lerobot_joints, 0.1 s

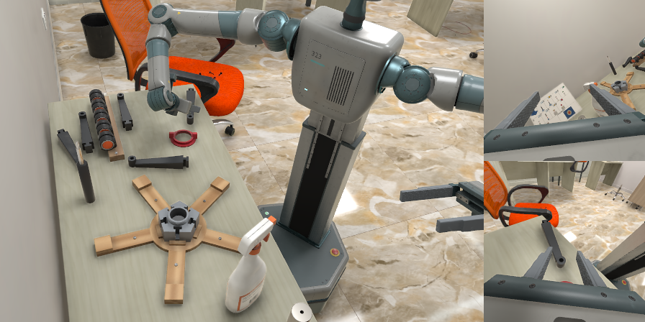R joints 48 78 -77 119 -83 113 -146, 211 -495 94, -78 -14 -62, -17 98 0, 62. L joints 28 103 -34 115 17 30 -127, 562 405 466, 68 -73 -7, -69 -60 -41, 128. Torso joints 829. Base. Camera 1264 358 1092, -64 -35 -68, -56 82 9
{"right_j1.pos": 48.4, "right_j2.pos": 78.4, "right_j3.pos": -77.5, "right_j4.pos": 119.0, "right_j5.pos": -83.3, "right_j6.pos": 113.4, "right_j7.pos": -145.7, "right_grip.pos": 48, "left_j1.pos": 27.6, "left_j2.pos": 103.1, "left_j3.pos": -33.9, "left_j4.pos": 114.7, "left_j5.pos": 17.5, "left_j6.pos": 30.3, "left_j7.pos": -127.5, "left_grip.pos": 100, "t1.pos": 829.4, "forward.pos": 0.0, "left.pos": 0.0, "turn_left.pos": 0.0}

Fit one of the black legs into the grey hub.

{"right_j1.pos": 43.9, "right_j2.pos": 84.8, "right_j3.pos": -80.8, "right_j4.pos": 127.7, "right_j5.pos": -95.7, "right_j6.pos": 111.7, "right_j7.pos": -155.0, "right_grip.pos": 48, "left_j1.pos": 27.6, "left_j2.pos": 103.1, "left_j3.pos": -33.8, "left_j4.pos": 114.7, "left_j5.pos": 17.4, "left_j6.pos": 30.3, "left_j7.pos": -127.5, "left_grip.pos": 100, "t1.pos": 829.4, "forward.pos": 0.0, "left.pos": 0.1, "turn_left.pos": 0.0}
